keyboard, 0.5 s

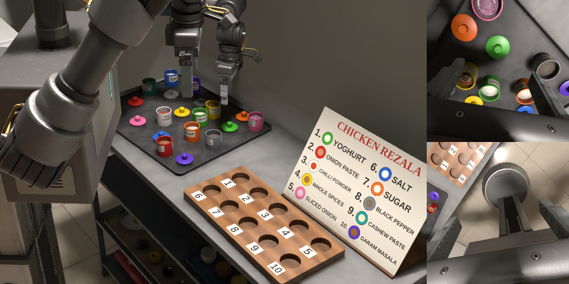R -52 611 1159, 0 100 0, -4 0 -100, 110. L 47 970 1727, 0 100 0, -35 0 -94, 90. Base. Camera 1110, 0 56 83, 100 0 0

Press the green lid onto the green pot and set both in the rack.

L> f43 x57
